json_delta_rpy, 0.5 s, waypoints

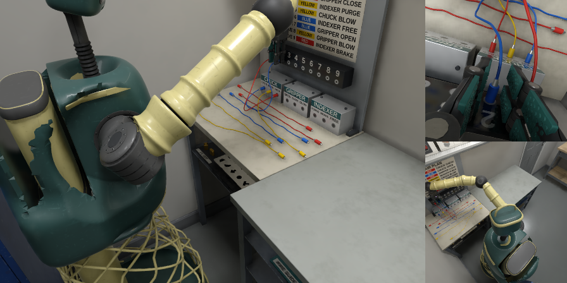R 833 185 1078, 0 0 -100, -2 100 0, 24. Base. Camera -24 -911 1585, 35 75 -56, 88 -47 -9

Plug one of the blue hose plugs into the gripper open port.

{"arm": {"position": {"x": -0.8, "y": -3.1, "z": 17.7}, "rotation": {"roll": 0.0, "pitch": 0.1, "yaw": 0.0}}}
